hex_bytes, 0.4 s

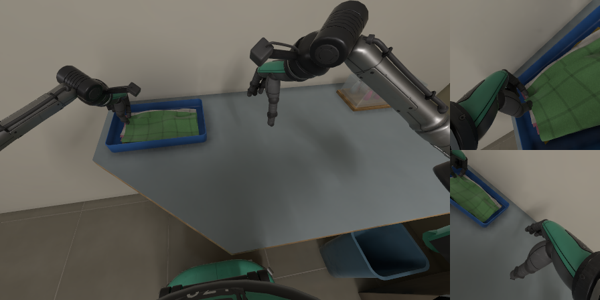R 95 292 364, -8 100 -2, -30 0 95, 96, tips 15 -12 123, 21 104 125, 4 106 125, -13 106 122, -28 104 102. L -325 431 461, -7 100 -1, 12 0 -99, 6, tips 16 -31 124, 16 -60 124, 6 -44 73, -10 -40 65, -21 -39 59. Base. Head -9 46. Camera 471, 1 80 61, 100 -2 0

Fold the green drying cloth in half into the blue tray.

800800800800800800000800800800800800800800800800800800800800800800800800800800800800FCA7FA7DF8087FB80080B80080181880380181280A80080D800800800800800
